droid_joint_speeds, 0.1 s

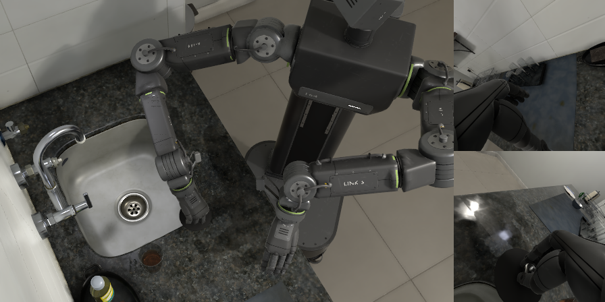R joints 33 69 -48 109 -95 53 151, 451 -273 941, -3 -4 -100, 54 84 -5, 7, tips 13 27 104, 17 47 106, 3 46 105, -10 40 103, -23 41 92. L joints 116 6 -109 85 81 -69 83, 565 -67 1166, 0 0 -100, -100 0 0, 81, tips 13 10 103, 18 -89 104, 3 -90 105, -11 -90 102, -24 -88 86. Torso joints 805. Camera 981 -134 2400, -45 -7 -89, -27 96 6

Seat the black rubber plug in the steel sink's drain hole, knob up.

[-0.34, 0.58, 0.08, -0.13, 0.56, -0.45, -0.34, 1.00, 0.000, 0.000, 0.000, 0.000, 0.000, 0.000, 0.000, 0.000, 0.000, 0.000, 0.000, 0.000, 0.000, 0.000, 0.000, 0.00, 0.00, 0.00, 0.00, 0.00, 0.00, 0.00, 0.00, 0.000, 0.000, 0.000, 0.000, 0.000, 0.000, 0.000, 0.000, 0.000, 0.000, 0.000, 0.000, 0.000, 0.000, 0.000, 0.000]
